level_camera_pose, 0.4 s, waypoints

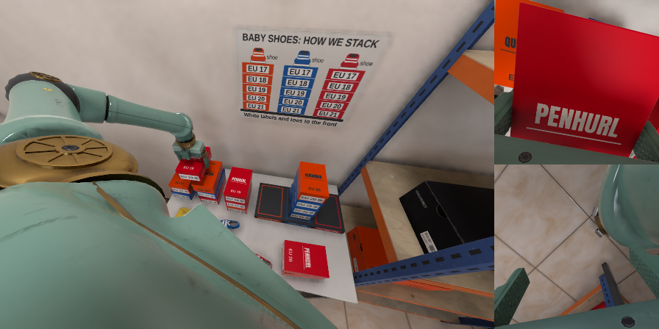R 233 945 -282, 0 100 0, -75 0 66, 110. L -226 553 462, 0 100 0, 99 0 -16, 98. Base. Head 41 50. Camera 1506, 0 77 64, 100 0 0
R558736180500600500425500566110 L443638365500600500599500484098 B500500500 E500500

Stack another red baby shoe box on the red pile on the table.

R558736179 L480637355501600500598499481094
